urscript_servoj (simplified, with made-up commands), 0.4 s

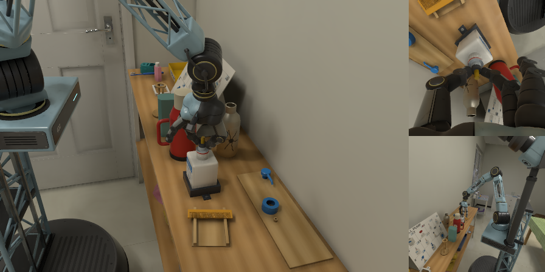R joints 55 30 45 120 -10 40 -157, 591 -101 169, 4 25 -97, -88 47 9, 15, tips 0 -21 174, 30 95 176, 0 17 177, -30 95 176. Torso joints 495. Base. Camera 500 -932 714, 10 84 -53, 100 -9 4
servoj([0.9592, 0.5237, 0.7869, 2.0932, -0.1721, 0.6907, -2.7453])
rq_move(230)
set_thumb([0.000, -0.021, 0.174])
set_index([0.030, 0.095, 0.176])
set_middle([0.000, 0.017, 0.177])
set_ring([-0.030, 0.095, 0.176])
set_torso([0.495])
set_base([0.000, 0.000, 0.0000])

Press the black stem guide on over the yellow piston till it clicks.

servoj([0.9494, 0.5358, 0.7769, 2.0945, -0.1823, 0.6784, -2.7386])
rq_move(255)
set_thumb([0.000, 0.011, 0.157])
set_index([0.030, 0.094, 0.177])
set_middle([0.000, -0.032, 0.146])
set_base([0.000, 0.000, -0.0003])
